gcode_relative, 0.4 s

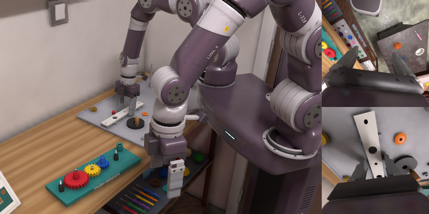R 278 -501 23, 8 6 -99, -56 83 0, 51. L 378 168 233, 0 0 -100, 0 100 0, 94. Base. Camera 623 717 743, -33 -81 -48, -93 36 5

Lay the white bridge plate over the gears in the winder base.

T1 G91 G1 X-0.1 Y0.3 Z0.6 A0.0 B0.0 C0.0 S23.4
